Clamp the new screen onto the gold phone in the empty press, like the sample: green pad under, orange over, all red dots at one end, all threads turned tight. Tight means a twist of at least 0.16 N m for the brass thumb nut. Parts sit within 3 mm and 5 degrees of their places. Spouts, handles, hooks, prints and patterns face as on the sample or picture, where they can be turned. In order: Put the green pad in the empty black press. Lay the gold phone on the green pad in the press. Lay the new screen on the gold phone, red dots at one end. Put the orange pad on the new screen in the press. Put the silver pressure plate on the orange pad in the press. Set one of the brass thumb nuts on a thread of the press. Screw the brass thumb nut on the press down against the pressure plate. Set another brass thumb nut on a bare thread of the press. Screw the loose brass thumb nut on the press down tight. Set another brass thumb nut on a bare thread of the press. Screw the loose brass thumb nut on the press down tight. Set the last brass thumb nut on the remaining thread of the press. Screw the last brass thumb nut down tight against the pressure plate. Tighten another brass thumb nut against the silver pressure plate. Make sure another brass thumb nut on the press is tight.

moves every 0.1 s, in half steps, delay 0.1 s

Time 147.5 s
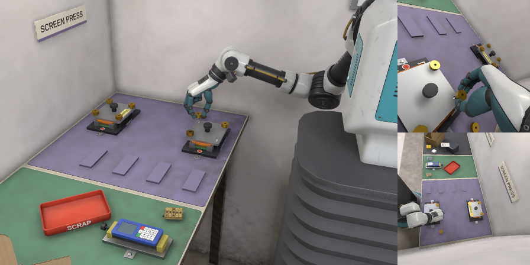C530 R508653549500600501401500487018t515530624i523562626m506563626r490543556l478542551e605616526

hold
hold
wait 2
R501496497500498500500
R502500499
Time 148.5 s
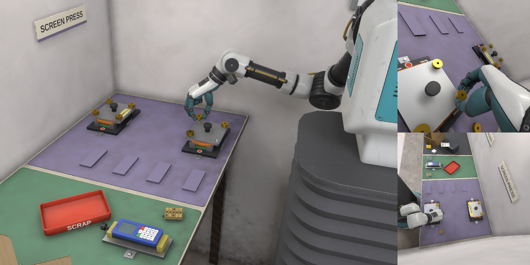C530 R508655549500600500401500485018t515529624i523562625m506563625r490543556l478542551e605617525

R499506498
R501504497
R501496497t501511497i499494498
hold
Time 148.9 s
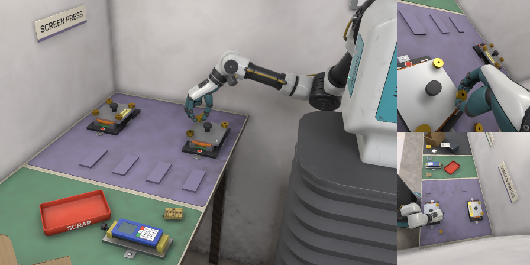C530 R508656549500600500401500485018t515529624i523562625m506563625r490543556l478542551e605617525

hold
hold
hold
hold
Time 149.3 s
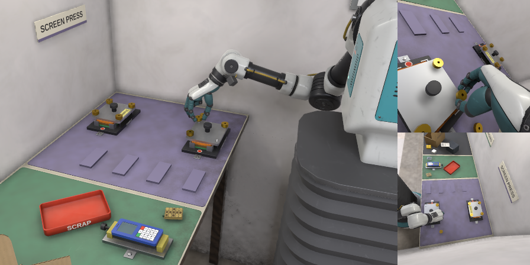C530 R508656549500600500401500485018t515530624i523562625m506563625r490543556l478542551e605617525

R499492498t501509497i500495498m500497499
R499486498
Rt501509498
R502492499
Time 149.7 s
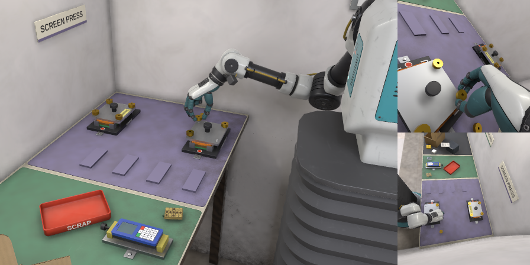C530 R508655549500600500401500485018t515530624i524562625m506563625r490543556l478542551e605616525

hold
R501496497
hold
hold
R499498498
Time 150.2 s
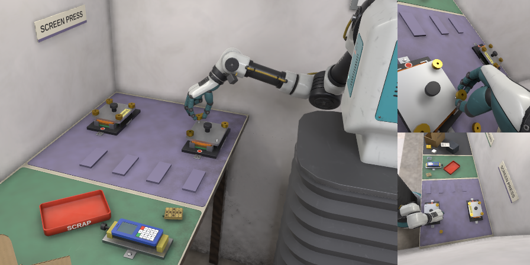C530 R508654549500600500401500485018t515530624i524562625m506563625r490543556l478542551e605616526

R498498496
hold
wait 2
R502498499
R502502499
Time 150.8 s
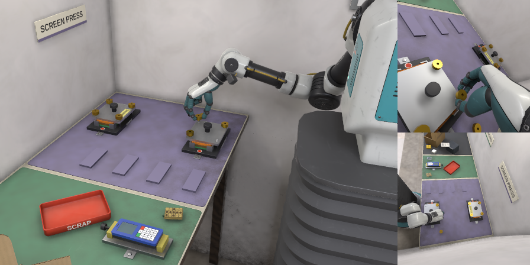C530 R508654549500600500401500485018t515530624i524562625m506563625r490543556l478542551e605616525

R504504498
R502506499
R502506499
R499506498
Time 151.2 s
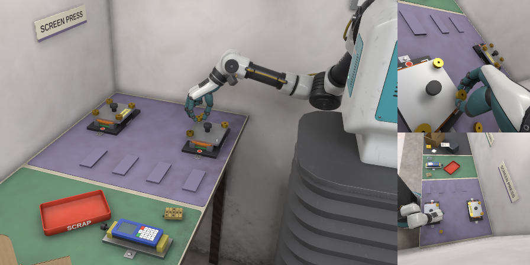C530 R508656549500600500401500485018t515529624i524562625m506563625r490543556l478542551e605617525

Rt501510497
R499496498t501512497i498494499m500496499
Rt501513496
hold
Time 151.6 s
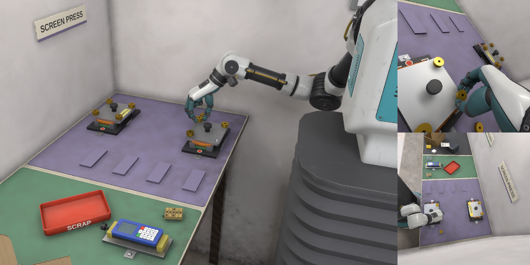C530 R508656549500600500401500485018t515529624i524562625m506563625r490543556l478542551e605617525

hold
hold
hold
R499498498500542500500t501514496
R499500498500580500500t502516495i499492497m500494498
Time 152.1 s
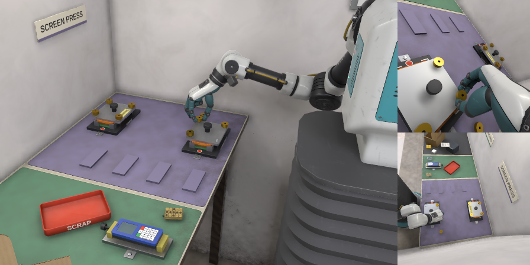C530 R508656549500600500400500497018t516529624i523562625m506563625r490543556l478542551e606618523

R498498496500564500500t500507498i500497499m500498499
R498498496500526500500t500499500i500501500m500501500
R499498498t500497500i500503500m500503500
Rt501496500i500505500m500505500
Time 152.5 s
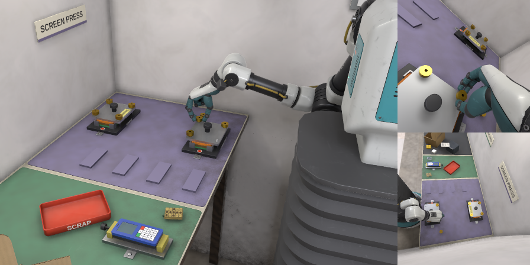C530 R508656549500600500403500526020t515528624i524562625m506564625r490543556l478542551e606622517

hold
Ri500504500m500503500r500499501l500499501
Rr500499502
R498496496r500498506l501498505
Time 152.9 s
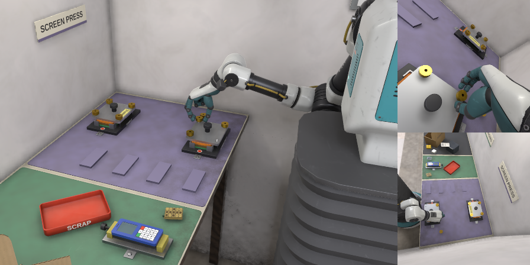C530 R508656549500600500403500526029t515525624i524568625m506569625r490542557l478541552e606623517

R485498483r500499504l501499504
R469498466i500501500l501498504
R492498463r500498503l500500504
R531498477
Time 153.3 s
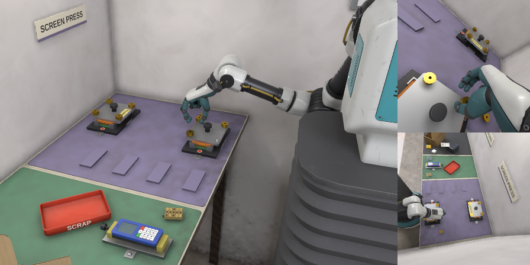C530 R504656545500600499403500526029t515524624i524569625m506569625r490541561l479539556e601625512

R549500524r500499503l500500502
R538498573t500503500i500498500m500497500r500501503l500500501
R503500575t500505499m499493498r500501502
R468502539t501515496i498489497m499489496r500501499l501500498
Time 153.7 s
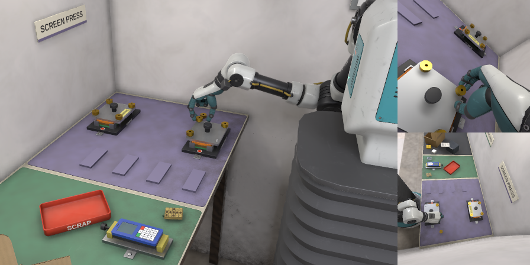C530 R511657554500600500403500525027t515527624i524570625m506567625r490540566l478539559e609619521

R453498475t502526491i498485496m500487495r500500497
R464496422t503526490i498486496m500487495r500500497l501501497
R497494420t503492503i501505502m500504502r500500502l500500502
R532496445t511480508i501509503m500509504r500500502l500500502
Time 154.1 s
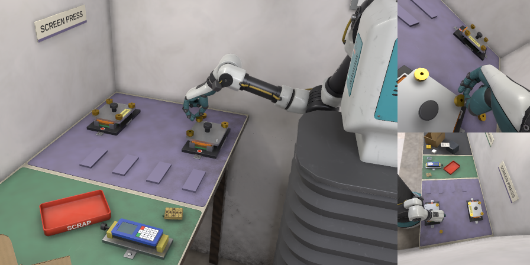C530 R504657546499600500403499525000t508552615i522557622m506560623r490540563l479540557e601625512

R554498508t508470510r500500502
R541498571t504485504r500500501l500500501
R506502580t502498500
R471504549t500503500m500492498
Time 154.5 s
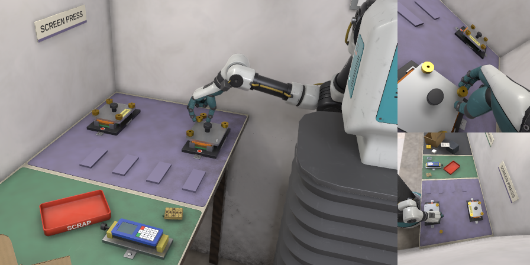C530 R511657553500600500403500525029t516524625i524569626m506567625r490540566l479539559e609620521

R456500480i500496500m500498500
R464494422m500500501
R498494418m500501500
R533492447t513504501
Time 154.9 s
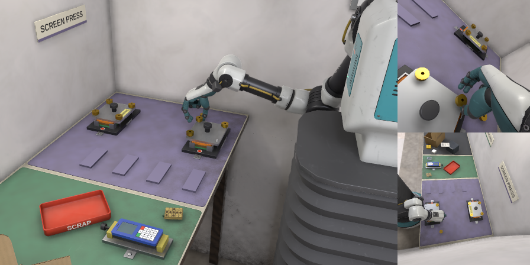C530 R506657545500600500403500525029t509522625i524566626m506566626r490540566l479539559e602625511

R544498515t509507499
R534500575t502502500
R503500580t501500500
R472502546m499492498
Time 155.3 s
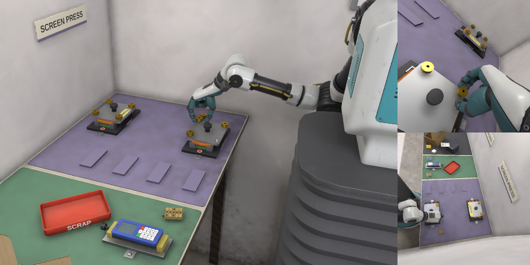C530 R511657552499600500403499525027t516528625i525571627m507569626r490540566l479539559e609621519

R458498479m500498500
R466494421
R499494420m500501500
R531492448t513504501
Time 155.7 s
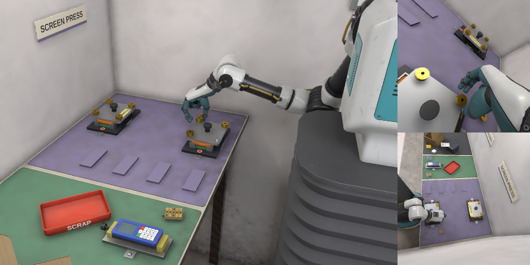C530 R506657545500600500403500525029t508522625i524566626m506566625r490540566l479539559e602625511

R544496515t509507500
R536498574t503502500
R505502579t501500500m499495499
R472502546m499492498
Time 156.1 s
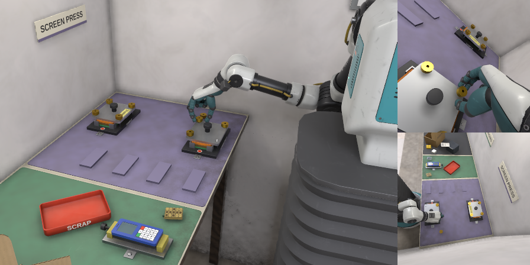C530 R511657554500600500403500525025t516528625i525569626m506567625r490540566l479539559e609620521

R457498477i499496499m500498500
R466494421i499499500
R499494420m500501500
R531494448t514506501i500501500
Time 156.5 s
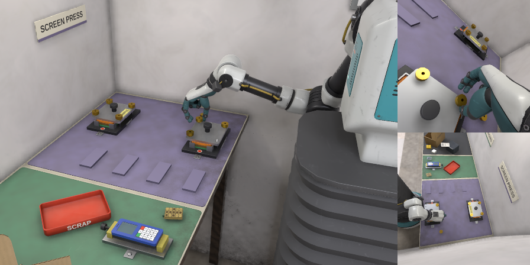C530 R506657545500600500403500525028t510523625i523565626m506565625r490540566l479539559e602625511

R543498518t507506500
R534498575t502502500
R503500580t500500499
R472502546t499499500i499495499m499492498
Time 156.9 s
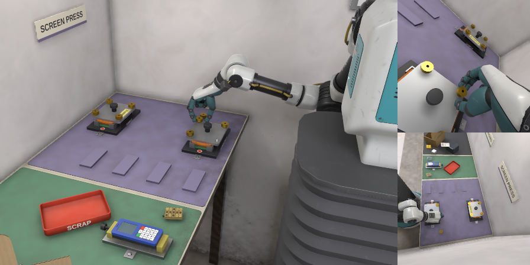C530 R511657554500600500403500525025t516528624i524569626m506567625r490540566l479539559e609620521

R457496477i499496499m500498500
R466494421i500499500
R499494420m500501500
R531494448t514507500
